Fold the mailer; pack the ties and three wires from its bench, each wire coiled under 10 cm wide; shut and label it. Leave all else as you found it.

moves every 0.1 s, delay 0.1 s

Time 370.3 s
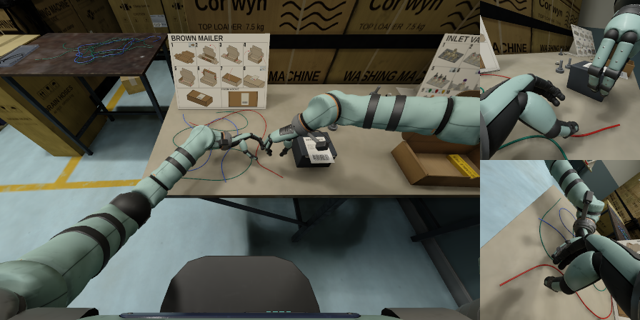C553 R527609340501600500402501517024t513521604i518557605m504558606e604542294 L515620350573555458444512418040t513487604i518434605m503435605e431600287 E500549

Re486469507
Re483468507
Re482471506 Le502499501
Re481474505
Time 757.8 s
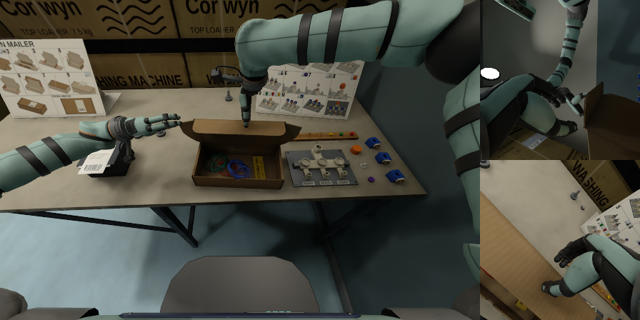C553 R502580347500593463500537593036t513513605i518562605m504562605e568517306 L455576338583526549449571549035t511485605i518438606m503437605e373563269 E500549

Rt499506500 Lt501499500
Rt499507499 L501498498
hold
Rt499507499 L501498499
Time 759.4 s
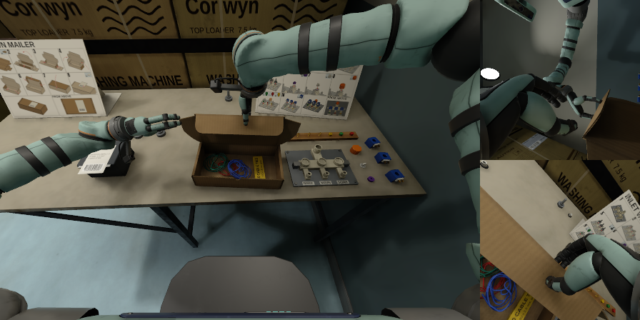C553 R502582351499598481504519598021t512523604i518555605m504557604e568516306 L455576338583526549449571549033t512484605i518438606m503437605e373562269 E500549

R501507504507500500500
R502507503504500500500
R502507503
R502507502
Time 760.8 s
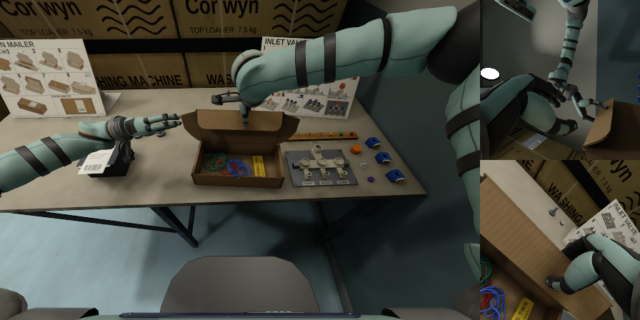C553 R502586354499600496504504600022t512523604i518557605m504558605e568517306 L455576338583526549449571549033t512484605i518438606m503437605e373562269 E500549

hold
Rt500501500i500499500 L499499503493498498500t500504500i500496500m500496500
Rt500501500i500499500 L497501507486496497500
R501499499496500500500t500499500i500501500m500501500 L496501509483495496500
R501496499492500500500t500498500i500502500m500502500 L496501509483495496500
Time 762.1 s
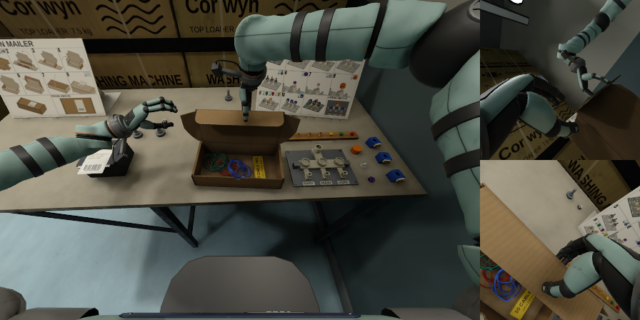C553 R502580353499592460503540592041t512512604i518566605m503566605e565519307 L449579349580544541458590486041t512487605i518434606m503433605e372559268 E500549

R501496501489500500500t501499500i500499500 L496500509484494496500
R501497501489500500500t501500500 L496500509484495496500
R501497501489500501500 L496501509483495497500
R501497502489500501500 L496501508483495497500
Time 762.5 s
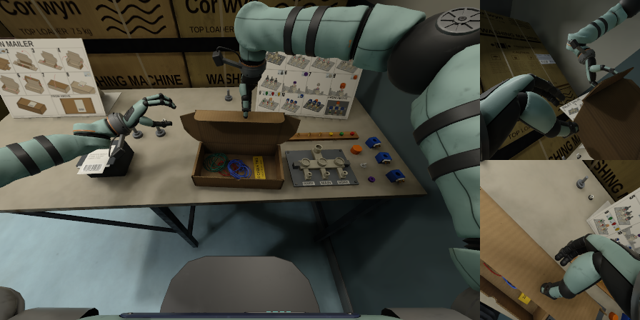C553 R502579353498584445503555584043t513511604i518566605m503566605e560522308 L447580353580548535466585460041t512487605i518434606m503433605e372557268 E500549

R501497503486500500500t500501500 L496501508484495496500
R501493502485500500500e468523503 L496501509484495496500
R501476500491500500500e475511501 L496501509484495497500
R502461496t499498500i500504500m500503500e489495497 L496501508484495497500
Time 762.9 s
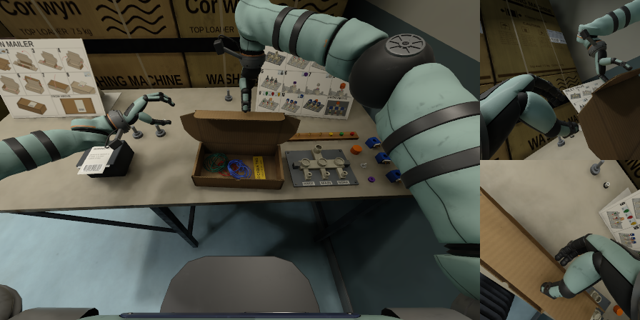C553 R502576354497571429503571571042t513512604i518566605m503566605e550529310 L444582357581552528475574438041t512487605i518434606m503433605e372554269 E500549

R501462484505500500500t499492500i500509500m500509500e517483498 L497501507485495497500
R501471470511500500500t500486500i500514500m500514500e539478497 L498500506487495498500
R502479461514500499500t500485500i500514500m500517500e544476492 L498501506487496498500
R501487453516500499500t500488500m500512500e540477489 L498503507485495497500
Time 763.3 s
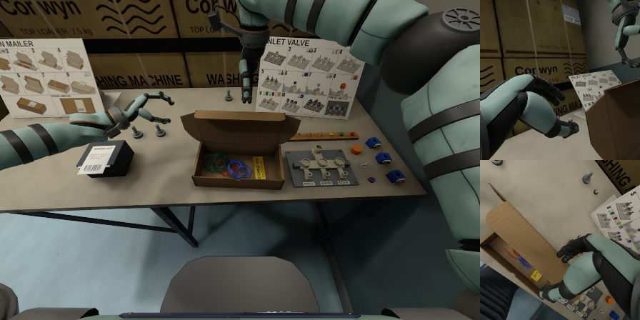C553 R502562346498578437503563578062t513502605i518577605m503577605e558522308 L443583360581554522483559421041t512487605i518434606m503433605e373550271 E500549

R500495448516500500500i500506500e536482488 L498505508484495496500
R500497446516500500500i500503500e528482487 L497505508483495496500
R501503450516500500500e519483488 L498506508483495497500
R502515458516500500500e512492493 L500507506484495497500
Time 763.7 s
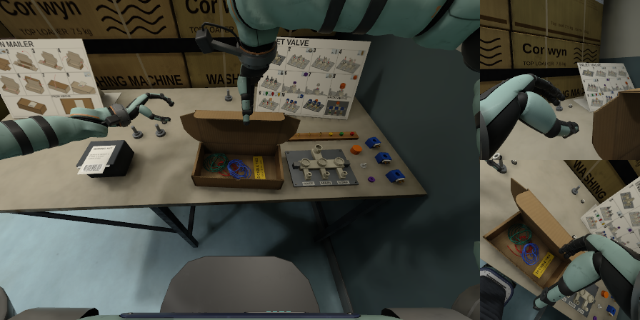C553 R501561326498591459504541591080t512493604i518585605m503586605e573512303 L441586364583553514492538408041t512487605i518434606m503433605e375545275 E500549

R503528471517500499500e504502500 L502507505484495497500
R504540487517500499500 L503508505483495497500
R504547498516500499500 L502506505486496498500
R504549502516499500500 L502503502
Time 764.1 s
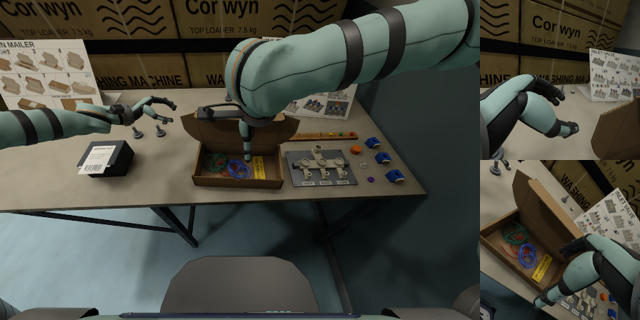C553 R503575317500599485505515599080t512493604i518585605m503586605e576512303 L441590367585551507500514401041t512487605i518434606m503433605e378540280 E500549

R504547505514499500500 L501500499499499500500
R504544511
R504540521502500500500 L501497498
R505534532
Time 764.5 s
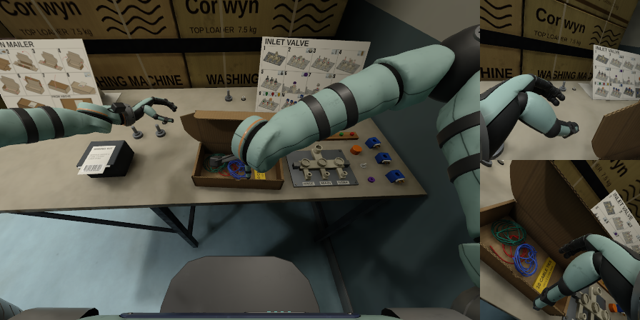C553 R504596322500600500504500600080t512493604i518585605m503586605e573524307 L441591367586551507501511401041t512487605i518434606m503433605e379539281 E500549

R505533535
R504537529
R503542518
R502546507
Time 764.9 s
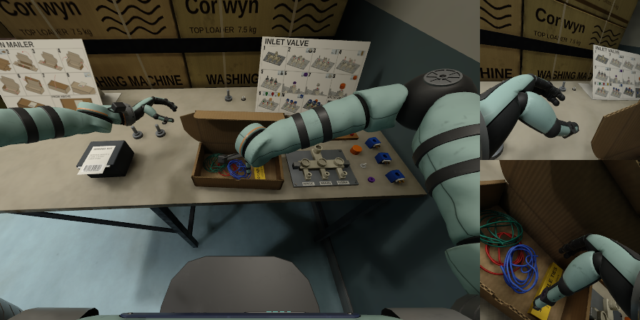C553 R505612335500600499504501600080t512493604i518585605m503586605e574539309 L441591367586551507501511401041t512487605i518434606m503433605e379538281 E500549

R501542501
R501530499
R501517499 L503501500497499500500
R502508499 L506507502492498499500
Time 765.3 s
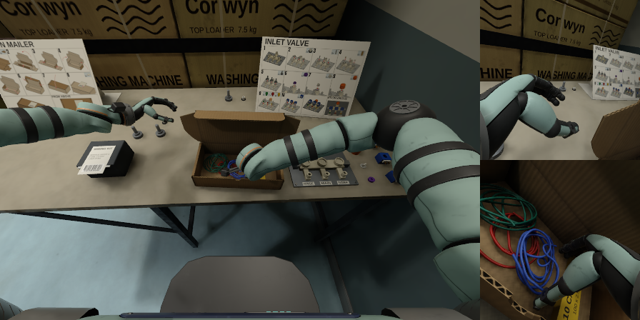C553 R505628337500600501504499600080t512493604i518585605m503585605e572553309 L441591367586551507502511401041t512487605i518434606m503433605e379538281 E500549

L515514504490497498500
L531520505
L534519502
Rt501500500m501500502 L519508500
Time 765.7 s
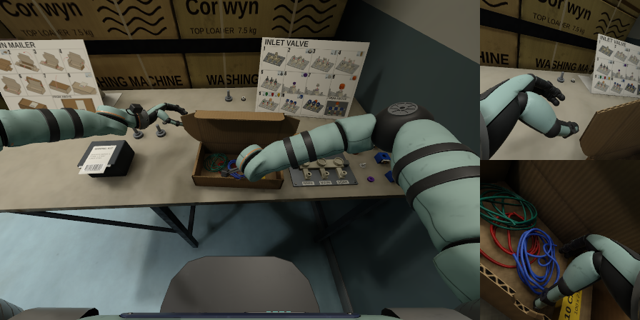C553 R505628338500600502504498600080t512492604i518585605m503586604e572554310 L451598369587550504504500400041t512488605i518434606m503433605e383541287 E500549

hold
Rt501501500 L501498499500500500500
L500499500
Rt501502501
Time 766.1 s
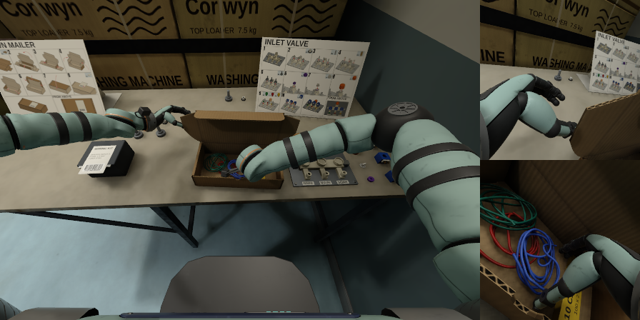C553 R505628338500600502504498600081t513492604i518585605m503585605e572554310 L453599369587550504504500400041t512488605i518434606m503433605e384544288 E500549

hold
Rm500501502
hold
L502499501
L502499502
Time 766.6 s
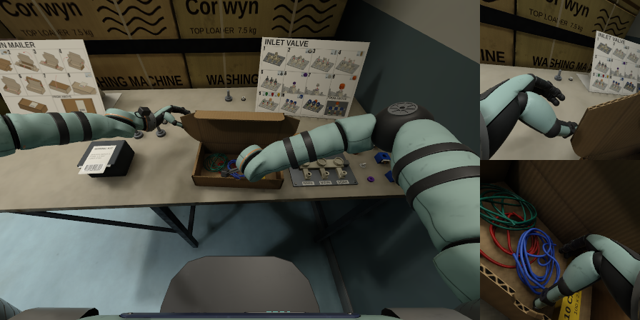C553 R505628338500600502504498600080t513493604i518585605m503585605e572554310 L453599369587550504504500400041t512488605i518434606m503433605e384544288 E500549

Rm501501502
hold
hold
L499499490
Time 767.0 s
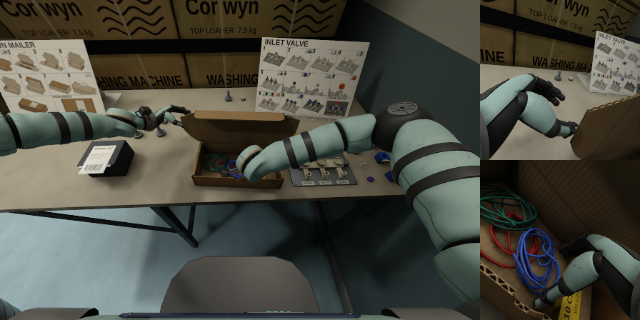C553 R505628338500600503504497600080t513493604i518585605m503585606e572554310 L453599370587550504504500400041t512488605i518434606m503433605e385544289 E500549

L498499481
Rt501502500m501502501 L500499477
L505499477
L512499479t501502500
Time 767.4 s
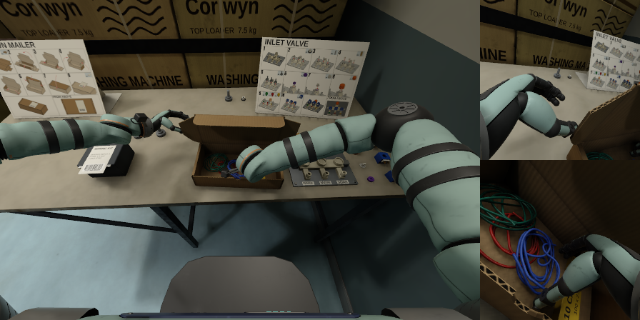C553 R505628338501600503504497600080t513493604i518585605m503585606e572554310 L453599362586550504505501400039t512486605i518434606m503433605e380545284 E500549

L517499481t502503500
Rt501503501m501502501 L522500485t502505500
L526499491t503506500
L525499497t503506500
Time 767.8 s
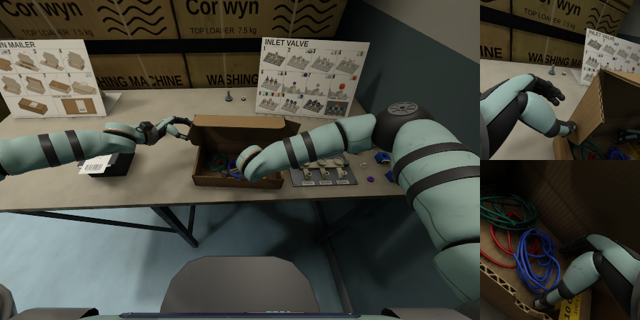C553 R505628338501600503504497600080t513493604i518585605m503585606e572554310 L460599354586550504505500400038t511485604i518434606m503433605e377552279 E500549

Rt501503500 L523499501t503501500i500502500m500503500
L517499506t501496500i500503500m500501500
Rt501504500m501502500 L510499508t501487499i500507499m500503499
L507500506t502479497i500512498m501505499
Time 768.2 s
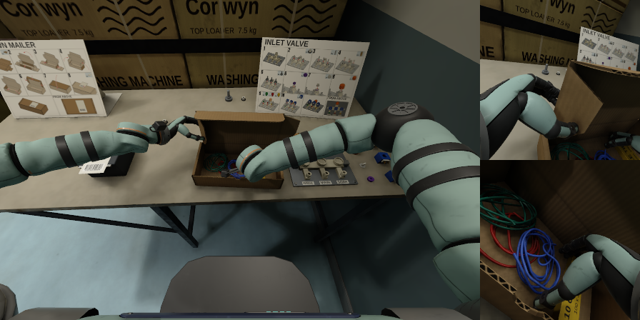C553 R505628338500600502504498600080t513493604i518585605m503586605e572554310 L467599355587550504504500400039t512487604i518436606m503435605e380557282 E500549

Rt501504501 L506500504t501483497i500509498
L506499503t501491499i500505499m500504500
L506499502t501495499i500505499m500504500
L505499501t501495499i500506499m500504500
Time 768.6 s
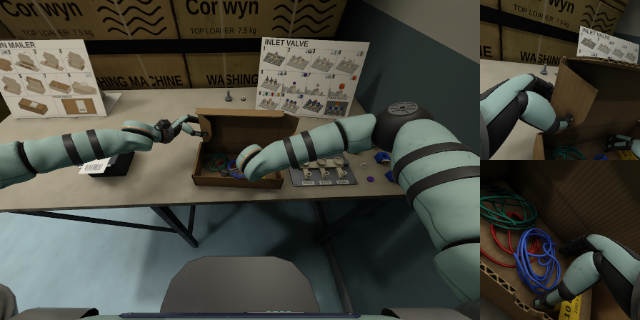C553 R505628338500600502504498600080t513493604i518585605m503586604e572554310 L470599357587550504504500400019t513474603i518444604m504440604e381558284 E500549

Rm501501502 L504499500t501494499i500506499m500504500
L504499500t501493499i500506499m500504500
L504499500t502492498i500506499
Lt502491497i500507498m500504499
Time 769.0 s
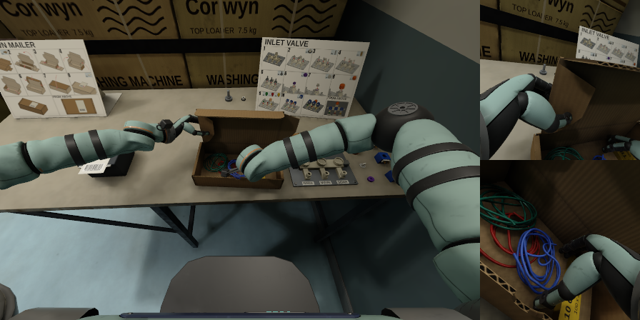C553 R505628338500600502504498600080t513493604i518585605m503586605e572554310 L471599357587550504504500400011t512470603i518448604m504445604e382559284 E500549

L503499500t502490497i500508498m500504499
Lt502490497i499509498m500504499
L502499501t501494499i499507499
Lt501497499i500505499m500501500
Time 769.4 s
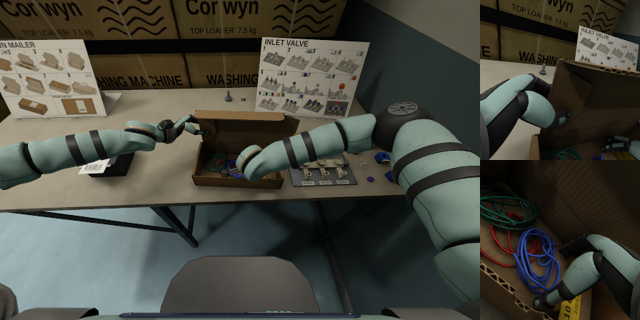C553 R505628338500600502504498600080t513493604i518585605m503586605e572554310 L471599357587550504505500400003t513466602i517451604m504449603e382559284 E500549

Lt502493498i500507498m500502500
Lt502490496i500508497
Lt502487495i499510496m500503499
Lt502489496i499508497
Lt501497499i500503499m500501500
Lt500501500i501500500m500499500
L499500498t500502500i501499500m500498500
L496500495t501500500i500501500m500500499
Rm501501502 L493500494t501500500i500500499m500499500
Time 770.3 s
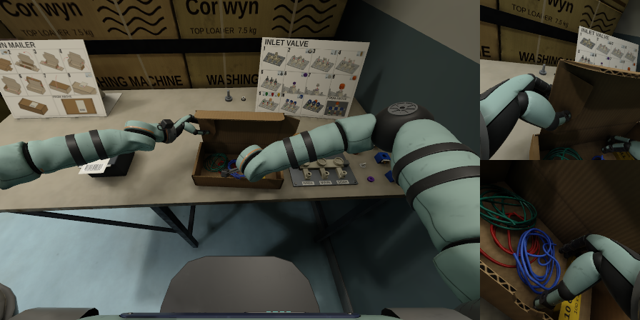C553 R505628338500600502504498600080t513493604i518585605m504586605e572554310 L471599356587550504504500400006t512468603i518450604m504449604e382559284 E500549

L489499495t500501500i500499500m500498500
L485499496t500509500i500492500m500492500
L481500498t500506500i500496500m500496500
Rm500501501 L480500503t500513501i499491500m500491500
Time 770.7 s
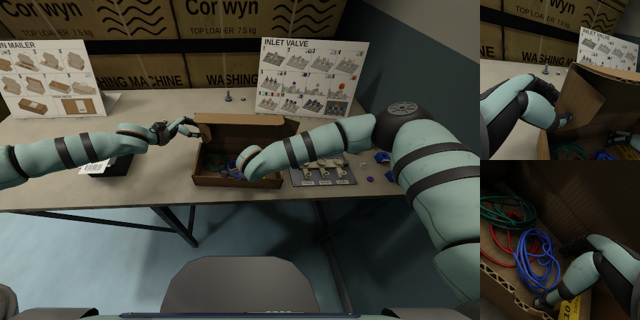C553 R505628338500600503504497600080t513493604i518585605m504586606e572554310 L466599354587550504505501400015t513472603i518446605m504444605e379557280 E500549

L479498507t500506501i500496500m500497501
L470494507t500509501i500492501m500493501
R502507500 L464491504t500508500i500493500m500494500
Rm500500501 L475492502t500507500i500494500m500495500
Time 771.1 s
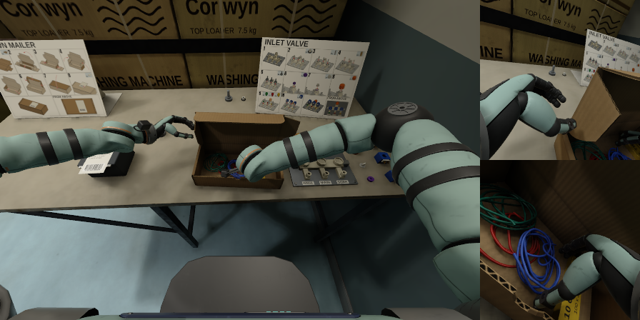C553 R505628338500600502504498600080t513493604i518585605m503586606e572554310 L455598356587550504504501400032t513482604i518438605m504437605e377548279 E500549

Lm500497500
L500499500
Rm501500500
R502505500 Lt500502500i500498500m500498500
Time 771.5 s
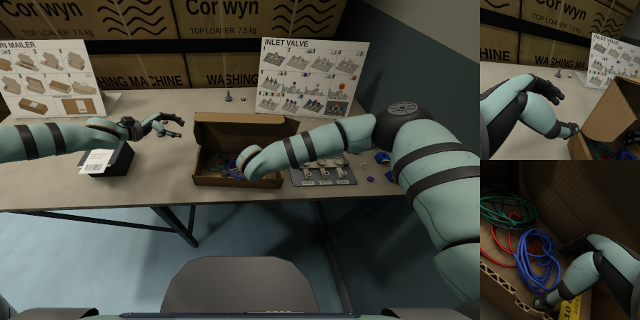C553 R505628338500600502504498600080t513493604i518585605m503586605e572554310 L448597356587550504505500400044t512489604i518432605m503432605e376542278 E500549

R502496499 Lt500508500i500492500m500493500
R501485499 L500498497500500501500t500502500i500498500m500498500
R501475498t500501501 L495495482500500508500t500506500i500494500m500494500
R501470496t499498500m499500500 L489492464500501515500t500509500i500491500m500491500
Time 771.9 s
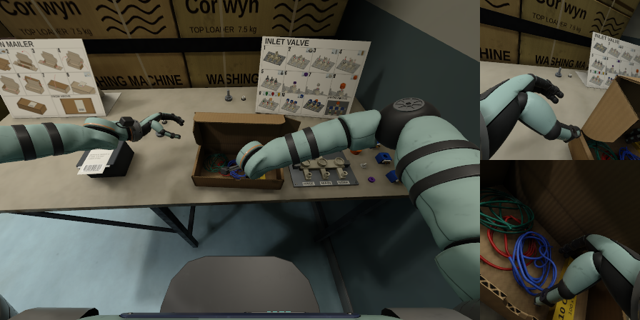C553 R505624336500600500504500600077t513496604i518585605m504586605e573551309 L448597354585552504505500400053t512493604i518428605m503428605e376541275 E500549

R502469495t499497500 L486490456500502518500t501513501i500490501m500487500
R504469495500500501500t500502500i500497500m499497500 L487491455500502518500t500511500m500490500
R512470490501501508500t500509500i500492500m500492500 L493493456499502518500t500506500i500495500
R522472485501501514500t500512500i500488500m500488500 L501495457499502518500
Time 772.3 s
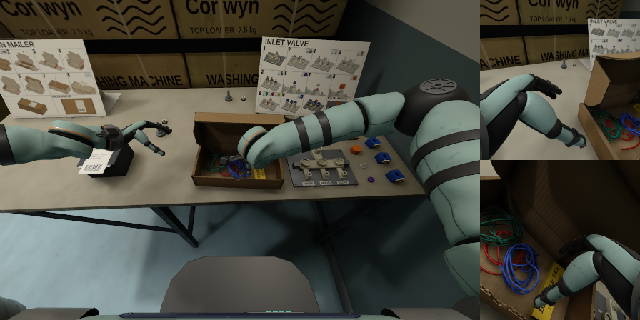C553 R506611335498600501504499600076t513496605i518583606m503585605e576543310 L441594337569572503503502400077t513506604i518417606m503416605e371529264 E500549

R533476485501501517500t500510500i500489500m500488500 L517497461499502519500
R538481487501501517500t500510500i500489500m500488500 L530498466499502519500e507490511
R534486490501501515500t500503500i500498500m500498500 L532499477499502515500
R528489492500501512500t500513498i500492499m500496499 L528500487500502512500
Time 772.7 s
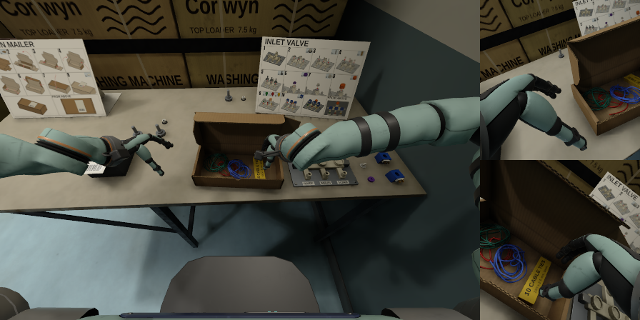C553 R519601330474596503506498600049t513509605i518569606m503570605e598540299 L448593322548588502500502400080t512507604i518414605m503415605e371522260 E500549

R524491494500501510500t500502500i500498500m500497500 L528501492499502510500e526482539
R526490494501501511500t500503500i500497500m500497500 L531501495499501512500e546463550
R534486493501501515500t500497500i500501500m500498500 L538500498500501516500e564461556
R538485499501501517500 L546500500501501518500e577467554
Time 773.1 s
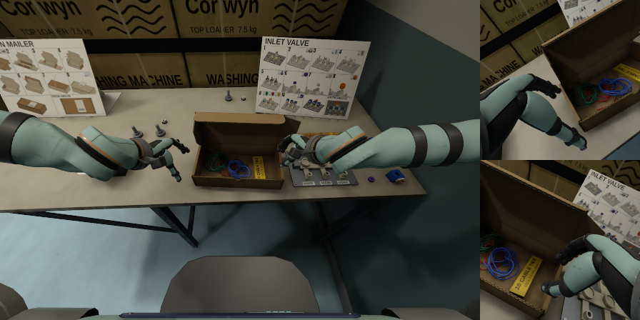C553 R530596327457590505508499600041t513513605i518566605m503567605e615539285 L461594319531595500498501400079t512507604i518414605m503415605e384513276 E500549

R536486512501501518500 L550501500500501519500
R530487525502501518500 L550502500500502517500
R523489533502501518500 L549503501500502513500
R517490537501501518500 L546505504500501508500
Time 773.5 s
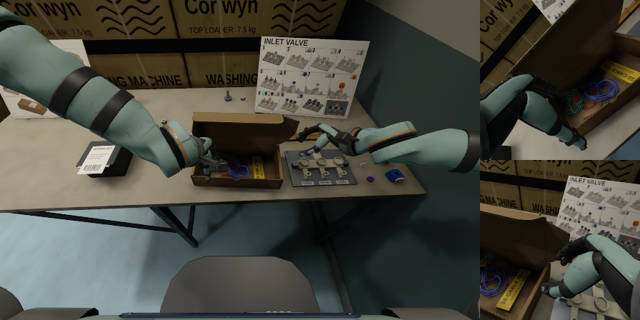C553 R543591335435575507510499599042t513512604i518567605m503567605e624535267 L480595320505600500496500400079t512507604i518415605m503415605e417501296 E500549

R516490537502502517500 L544509509500500504500
R516492537502502516500 L539514518
R516494538501501516500 L530520528
R512494531501501511500 L521528531e519533515
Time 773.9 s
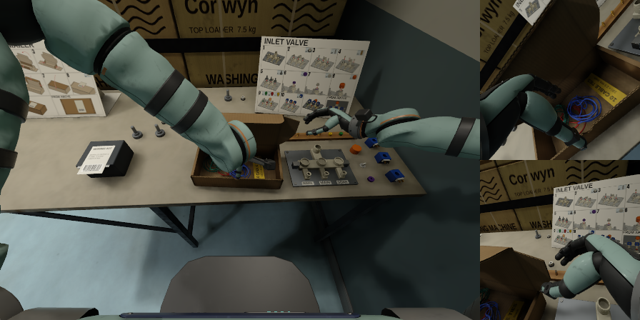C553 R550587351418556510512500599043t513512604i518567605m503567605e624535268 L499601326499600500497500400079t512507604i518415605m503415605e442504301 E500549

R505495515501501505500 L514536527e516536514
L508542517
L502547506
L499542500
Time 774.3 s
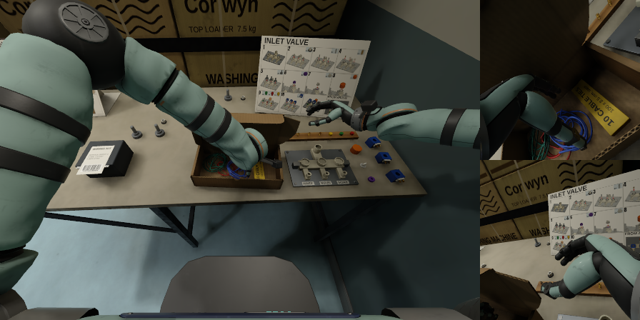C553 R553586357414550511512500599043t513512604i518567605m503567605e621532273 L505617336499600499496499400079t512507604i518415605m503415605e451519306 E500549

L498530499
R496508505 L497516499
R493523516e492525518 L497507499
R484531520e491537520
